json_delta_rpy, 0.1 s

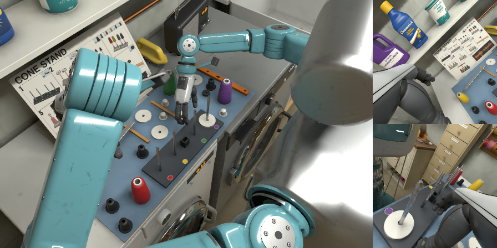R 464 -85 64, -20 -5 -98, -25 97 1, 66, tips 15 6 124, 21 87 125, 4 87 125. L 383 294 429, 0 0 -100, -100 0 0, 96, tips 15 12 123, 21 -106 124, 4 -106 125. Base. Camera 64 435 859, 38 -47 -79, -78 -62 0

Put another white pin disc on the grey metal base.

{"right": {"position": {"x": 9.7, "y": 18.2, "z": 2.5}, "rotation": {"roll": 1.2, "pitch": -2.2, "yaw": 2.9}}}
